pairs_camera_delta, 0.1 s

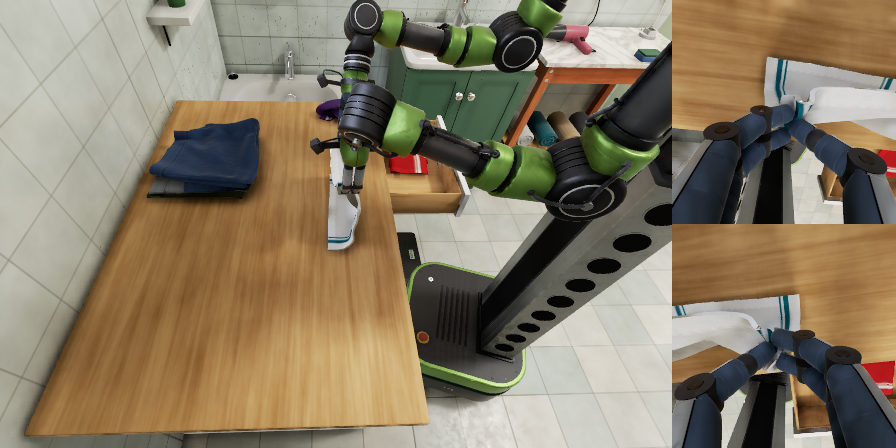R 23 -244 874, -15 62 77, 1 -78 63, 0, tips 0 -16 144, 12 -2 145, -12 -1 144. L 28 -81 742, -7 62 78, -6 -78 62, 0, tips 0 13 144, 12 0 145, -12 -1 146. Base. Camera 1564, 3 -62 -78

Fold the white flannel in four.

R: position x=+19 y=+10 z=+13 rotation rx=+0.3 ry=+1.2 rz=-0.9 thumb thumb_x=+0 thumb_y=+20 thumb_z=-9 index index_x=+0 index_y=-14 index_z=-8 middle middle_x=+0 middle_y=-12 middle_z=-6 | L: position x=+19 y=+10 z=+13 rotation rx=+0.0 ry=+0.4 rz=-0.3 grip=+1 thumb thumb_x=+0 thumb_y=-21 thumb_z=-11 index index_x=+0 index_y=+15 index_z=-8 middle middle_x=+0 middle_y=+18 middle_z=-10 | base forward=+0 left=+0 turn_left=+0.0
